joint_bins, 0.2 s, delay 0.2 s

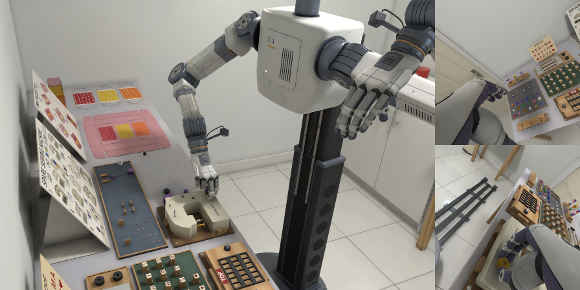R joints 35 41 -78 113 51 -47 -14, 344 -33 67, 0 0 -100, 16 99 0, 14, tips 14 31 124, 24 60 125, 6 60 125, -10 42 56, -22 42 51. L joints -49 74 100 122 96 -102 17, 320 473 535, 0 0 -100, -100 0 0, 96, tips 15 12 123, 21 -106 124, 4 -106 125, -13 -107 122, -28 -104 102. Torso joints 836. Base. Camera 939 921 859, -48 -74 -48, -85 53 4

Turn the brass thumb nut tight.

90 103 151 135 53 83 201 0 128 128 128 128 128 128 128 128 128 128 128 128 128 128 128 128 128 128 128 128 128 128 255 128 128 128 128 128 128 128 128 128 128 128 128 128 128 128 128 128 128 128
